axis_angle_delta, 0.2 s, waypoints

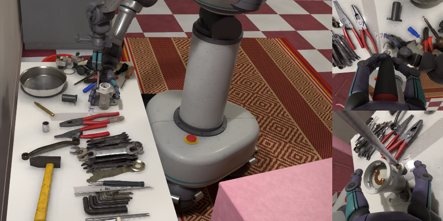R 334 7 47, 18 85 -50, 79 -42 -44, 83, tips 0 -49 96, 8 48 97, -8 48 97. L 357 -11 154, 2 0 -100, -19 -98 0, 7, tips 0 10 95, 8 -5 94, -8 -12 96. Camera 475 1153 838, -24 -78 -58, -97 21 11

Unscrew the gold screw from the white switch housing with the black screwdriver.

right position: 0.0 0.0 0.0; thumb: 0.0 0.0 0.0; index: 0.0 0.0 0.0; middle: 0.0 0.0 0.0
left position: 0.0 0.1 -0.1; rotation: 0.00 0.01 1.00 21.4; gripper: 0.0; thumb: 0.0 -2.0 -1.2; index: 0.0 0.8 -0.4; middle: 0.0 2.2 -1.3
